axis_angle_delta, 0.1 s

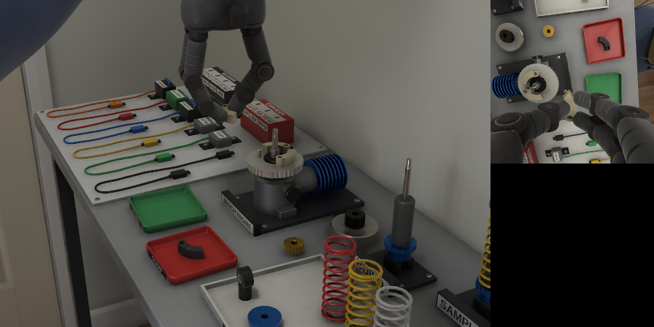R 502 284 172, 0 1 -100, -99 -10 0, 3, tips 0 -14 176, 15 10 178, -15 11 178. Camera 421 -615 529, 11 89 -45, 99 -12 -1

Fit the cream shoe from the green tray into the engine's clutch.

position: 1.4 0.0 0.0; rotation: 0.00 -0.02 -1.00 21.5; gripper: 0.0; thumb: 0.0 1.1 -0.5; index: 0.0 -0.9 -0.4; middle: 0.0 -0.8 -0.3
